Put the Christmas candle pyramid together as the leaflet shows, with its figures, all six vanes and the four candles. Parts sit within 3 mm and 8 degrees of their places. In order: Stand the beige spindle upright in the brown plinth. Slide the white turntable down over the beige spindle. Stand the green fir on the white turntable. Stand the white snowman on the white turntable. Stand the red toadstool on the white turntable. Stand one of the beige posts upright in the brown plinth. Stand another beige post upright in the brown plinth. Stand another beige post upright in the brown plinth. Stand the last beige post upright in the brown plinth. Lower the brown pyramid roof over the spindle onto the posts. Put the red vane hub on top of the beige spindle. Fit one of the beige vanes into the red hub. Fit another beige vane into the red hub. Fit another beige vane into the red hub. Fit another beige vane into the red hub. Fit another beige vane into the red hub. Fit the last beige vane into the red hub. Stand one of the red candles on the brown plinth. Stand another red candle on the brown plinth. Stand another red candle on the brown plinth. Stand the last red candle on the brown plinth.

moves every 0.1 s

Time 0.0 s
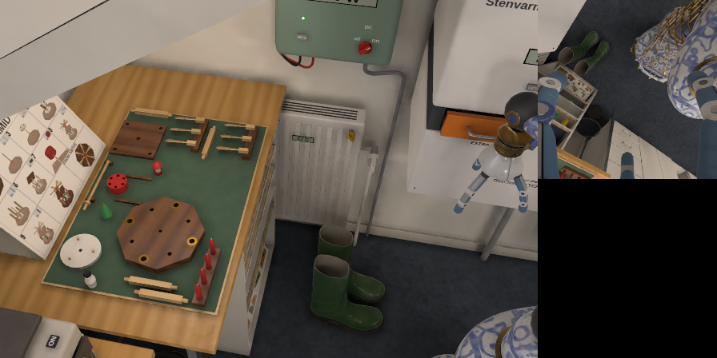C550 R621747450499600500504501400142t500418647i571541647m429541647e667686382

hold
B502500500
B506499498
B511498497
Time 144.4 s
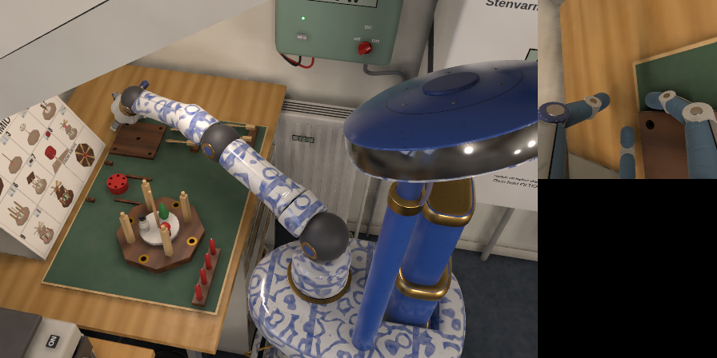C550 R381805568460575554544567439048t500468647i528516647m473516647e470748485

R502506499
R502503498500500500500
R503501496
R504500493
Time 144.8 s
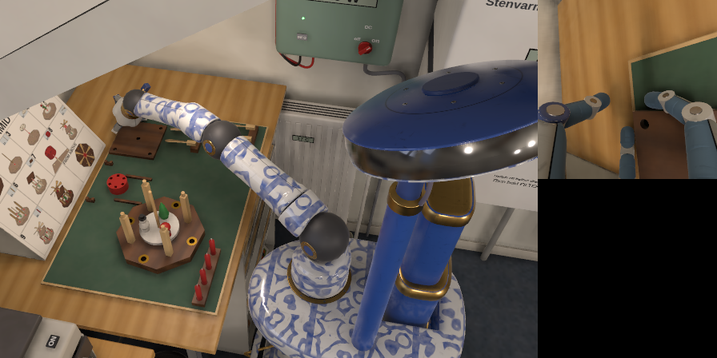C550 R382806567460574554544567440047t500468647i528515647m473516647e471744485

R507500490i499501500
R508500488
R510500486
R511500485
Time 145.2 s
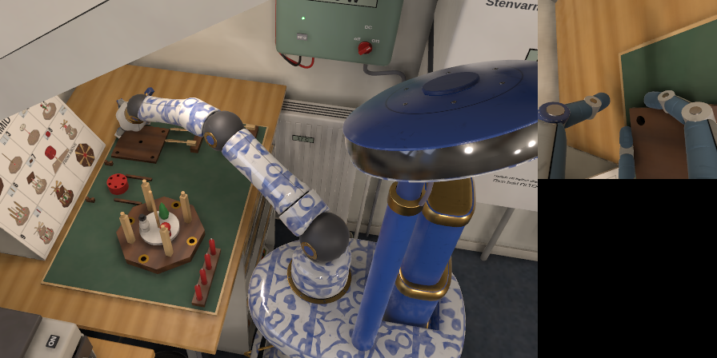C550 R386806562460574554543567440047t500468647i528515647m472515647e473734483

R512500485i499502500
R512500485m501502500
R511500485
R511500485
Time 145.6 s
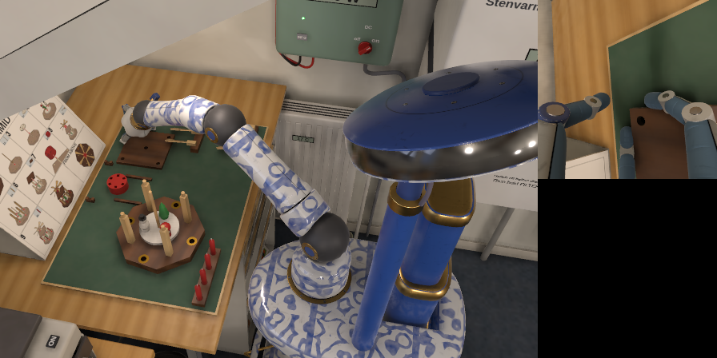C550 R391806556460574554543567440047t500468647i527515647m472515647e474725478

R511500485
R511500485
R510501487
R508501489
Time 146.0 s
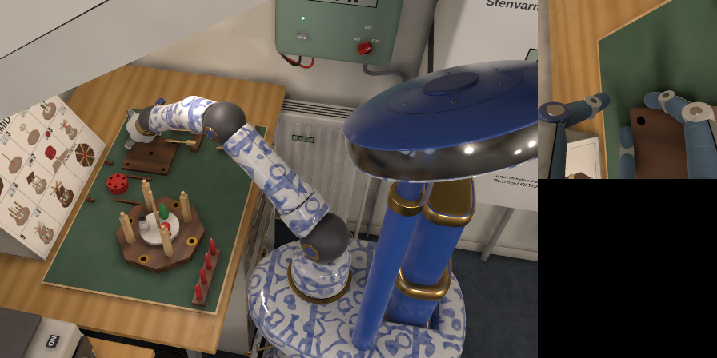C550 R395807551460574554543567440047t500468647i527515647m472515647e475718473

R505500492m501502500
R504500495i499502500
hold
hold
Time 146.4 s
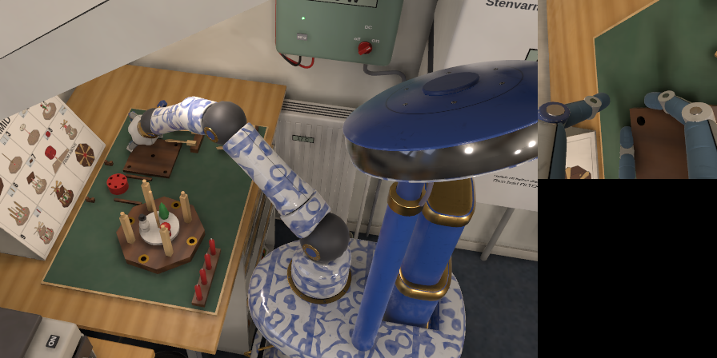C550 R397807549460574554544567440047t500468647i527515647m473515647e475716471

Ri499502500
Rm501503500
hold
R500498500
R499494501
R499487502498502500500i500502500
R499482501494504500500i501500500m501500500
